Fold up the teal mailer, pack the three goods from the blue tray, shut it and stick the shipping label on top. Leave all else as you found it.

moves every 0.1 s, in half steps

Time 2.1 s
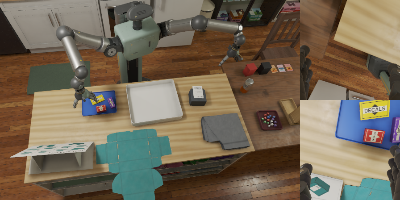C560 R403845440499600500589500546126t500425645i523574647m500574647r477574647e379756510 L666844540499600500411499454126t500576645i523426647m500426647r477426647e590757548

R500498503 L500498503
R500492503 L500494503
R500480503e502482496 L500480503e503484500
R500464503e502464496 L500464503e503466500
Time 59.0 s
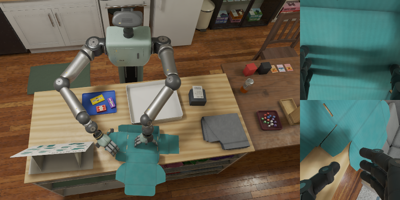C560 R455875364554574459559432456033t500474645i523524646m500524647r477524647e371813453 L509890385497600492600503495126t500578643i523425646m500427646r477426647e548789449

R498570497 Lt500492504
R500552497e509518499 Li500513505
R502526499 Lt500491504
hold
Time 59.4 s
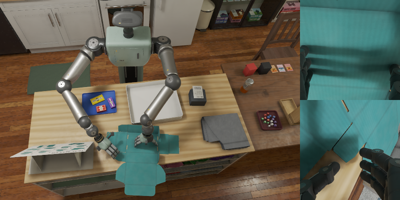C560 R454886364554573459559432456033t500474645i523524646m500524647r477524647e373817453 L509890385497600492600503495126t500578644i523425647m500426646r477426647e548789449

Lt500491504
Lt500490504i500514505
Li500514505
Li500515504
R502502499 Lt500490503
R500502497 Lt500489504
hold
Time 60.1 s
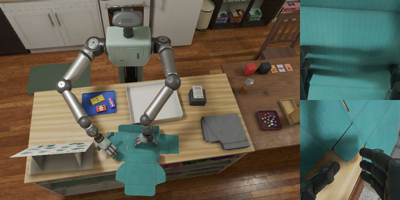C560 R454887364554574459559432456033t500474645i523524646m500524647r477524647e373817453 L509890385497600492600502495126t500578644i523425646m500426646r477426647e547789449

Lt500488504i500516505
hold
Lm500501501
R500504500 Lt500487505i500517506
R500508500
R502512499 Li500518506
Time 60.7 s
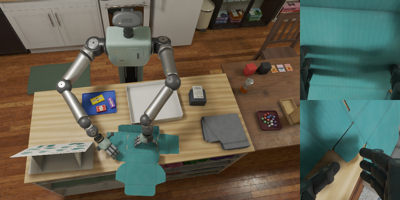C560 R454887364554574459559432456033t500474645i523524646m500524647r477524647e373818453 L509890385497600492600502495126t500577644i523424646m500425647r477426647e547789449

R502512499 Lt500486505
R502512499
R502500499 L502500499500500500500i500519506
Lt500485506
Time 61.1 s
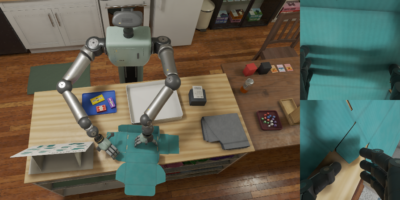C560 R454889363554574459559432456031t500476644i523524646m500524647r477524647e373818453 L509890385497600493600503495126t500574645i523429648m500426647r477426647e547789449

hold
Rt500497501 Lt500491503i500510503
Lt500493503i500509503
Lt500495502i500507502
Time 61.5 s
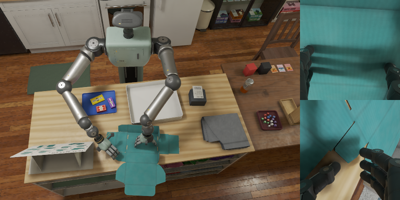C560 R454888363554574459559432456032t500474645i523524646m500524647r477524647e373818453 L509889385497600493600502495126t500570648i523432649m500426647r477426647e547788449

R504500502 L501514504t500496501i500506502
R514500500499498498500 L501532504496498498500t500498500i500505501
R526500499500498497500t500497501 L502546506t500499500i500504501
R528502498t500499500 L502548506498496497500t500499500i500502501
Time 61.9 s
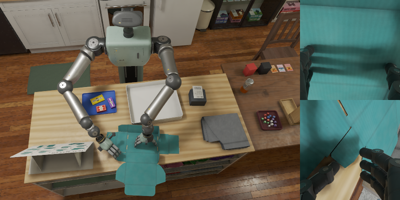C560 R458888364555573460559431457034t500473645i523524646m500524647r477524647e375818452 L509890385497599491600503495126t500571647i523433649m500426647r477426647e548789449

R523500494 Lt500499500i500501501
R515486494t500501500 Lt500501500i500500501
R517472496t500503500 Lt500501500i500498500
R520464498t500505499 Lt500502500i500496499
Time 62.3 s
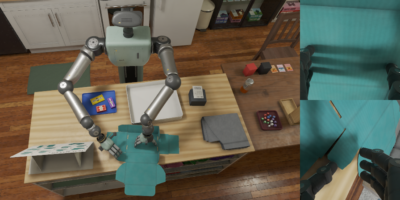C560 R459884363554574460559432456038t500469646i523524646m500524647r477524647e376817451 L509890385496600492600504495126t500572646i523433649m500426647r477426647e548789449

R525462497499498498500t500507499 Li500495499
R530466498 Lt500502499i500493498
R538470498t500509498 Lt500502499i500494498
R548474498t500509498
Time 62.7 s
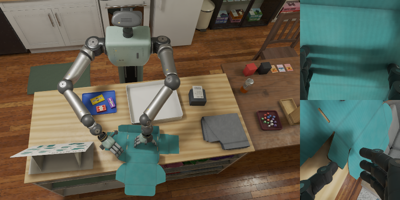C560 R463876363554574460560432457035t500471645i523524646m500524647r477524647e377814450 L508890385497600491600502496126t500575645i523426646m500426647r477426647e547790449

R542478497t500509498 Li500498499
R503484498t500506499 Lt500501499m500500499
R462494498t500503501
R443516499t500498501e462500519 Li500501501
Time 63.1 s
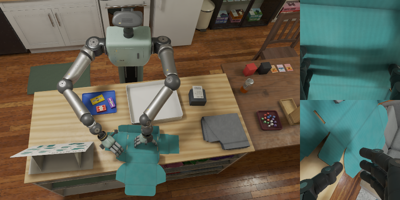C560 R461874363555573460559432457028t500479644i523524646m500524647r477524647e376813450 L509890385498600491600501496126t500576644i523422645m500425646r477426647e547790449

R448544500t500496501 Li500503502
R463564499t500495501 Li500504502m500501501
R477564499 Li500505503m500501501
R492538499 Lt500500501
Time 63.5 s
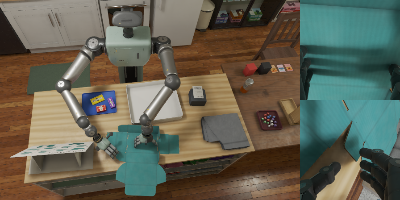C560 R453886363555573460559432457032t500475645i523524646m500524647r477524647e372817453 L509890385498600491600502496126t500576644i523423645m500425646r477426647e547790449

Li500506503m500502501
hold
Lt500499501i500506503
hold
Li500507503
R503502498
Li500508502
